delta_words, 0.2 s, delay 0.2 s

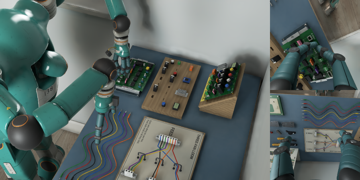R -49 1097 1016, 0 100 0, 24 0 97, 126, tips 0 -75 146, 12 74 147, -12 74 147. L 0 1309 1531, 2 98 -20, -62 16 77, 0, tips 0 11 145, 12 -2 144, -12 -11 147. Base. Camera 1357, 3 68 73, 100 -5 0

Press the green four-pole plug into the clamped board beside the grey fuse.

R right 0 L right 0 open 7t500504500i500496500m500496500 B500500500
